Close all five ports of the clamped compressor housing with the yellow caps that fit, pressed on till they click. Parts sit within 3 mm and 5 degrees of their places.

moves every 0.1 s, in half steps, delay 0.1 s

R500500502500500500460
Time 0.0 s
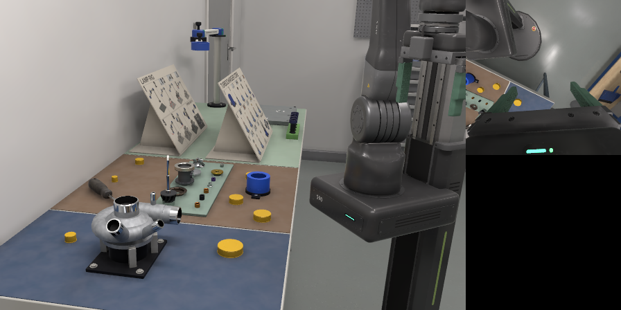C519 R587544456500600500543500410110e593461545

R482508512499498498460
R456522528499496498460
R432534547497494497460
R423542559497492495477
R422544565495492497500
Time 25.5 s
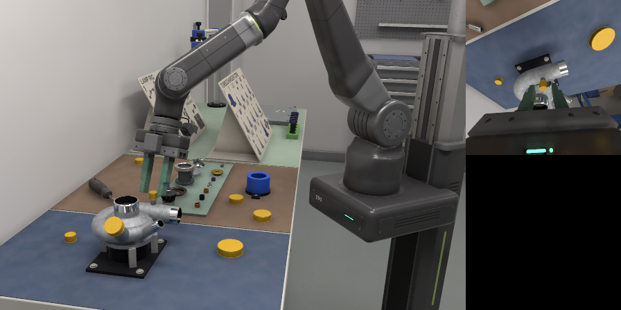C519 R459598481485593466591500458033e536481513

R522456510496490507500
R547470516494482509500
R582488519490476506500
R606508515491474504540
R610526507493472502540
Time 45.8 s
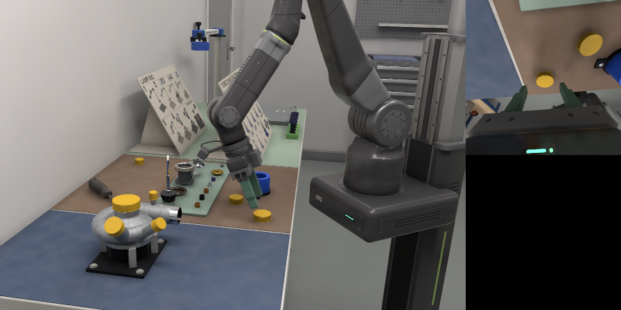C519 R517618516537593493518500598066e536479518

R520544503
R516534500
R513522499
R509512498
R504506499
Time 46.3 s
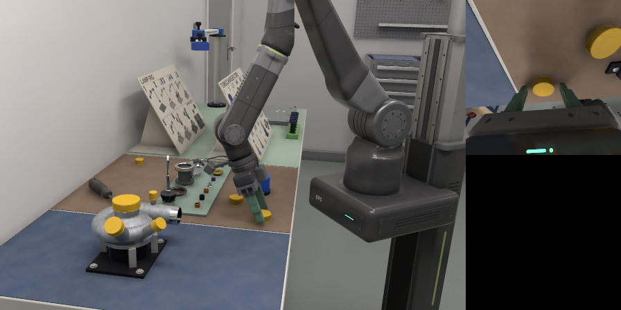C519 R522627517537593493518500598066e530485515

R502502500
hold
R502498500500500500460
R502498500500500500460
R502498500500500500460
R502498500500500500460
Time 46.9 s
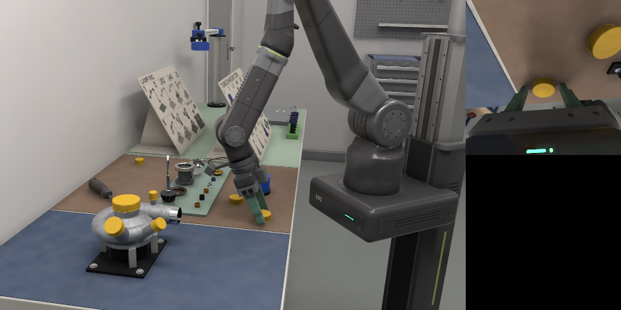C519 R522628516537593493518500598065e529485514

R502500500500500500460
R502500500500500500490
R500496500500500500490
R500480500500500500490
R502468500501500502500
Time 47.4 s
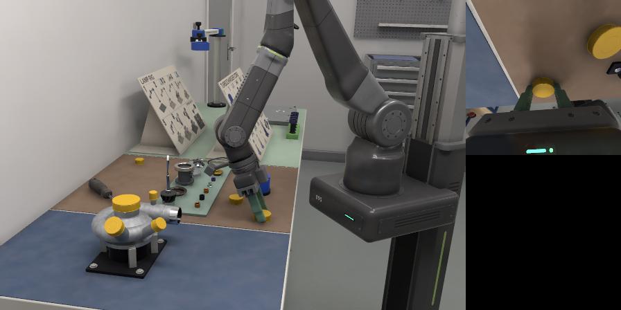C519 R522628516537593493518500598043e529485514

R499468498507496506500
R494476492512492511500
R486476482518488517500
R482470475523486522500
R475468467524484527500
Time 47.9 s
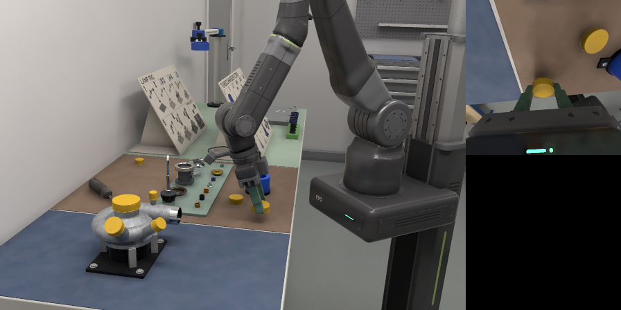C519 R520620515530595503513493599043e539479512

R472472464524484527500
R469476461524484527500
R467478459524486527500
R469480459524486529500
R469482461524484529500
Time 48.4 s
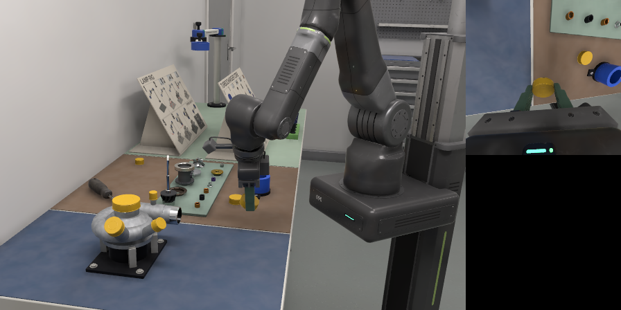C519 R512613505504596528503472596043e551476502

R469484461521484530500
R468488463521484530500
R472490466521484530500
R470492465519484530500
R471496468517482529500
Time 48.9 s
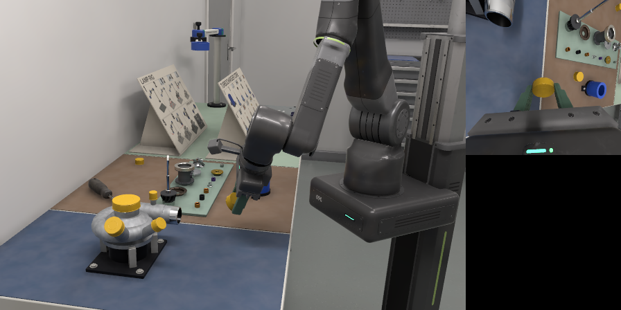C519 R503609494474585545500453588043e555479491

R471498470517482531500
R473500470516482533500
R474500473516482533500
R475502475514482533500
R475504477514482533500
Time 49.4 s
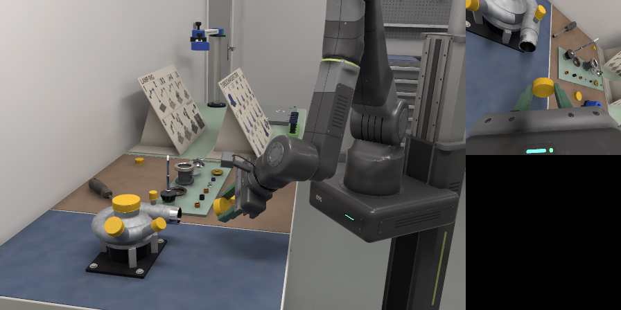C519 R496609485444565551502440580043e553487480

R474506479514482533500
R474506481512482532500
R473504483512482532500
R475504485513482530500
R482504489509486523500
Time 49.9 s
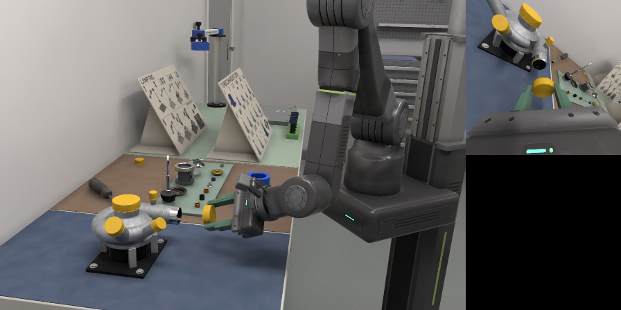C519 R489611479420539546509431572043e547500469

R489502495505492514500
R492498500502496507500
R491498502
R495498505
hold
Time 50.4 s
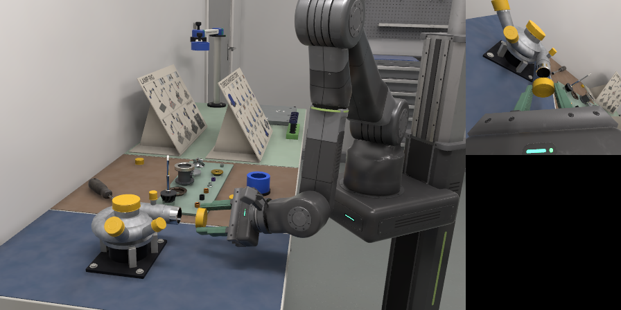C519 R485611477413526542512429570043e543506466

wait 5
R501498504
hold
hold
hold
R486498505
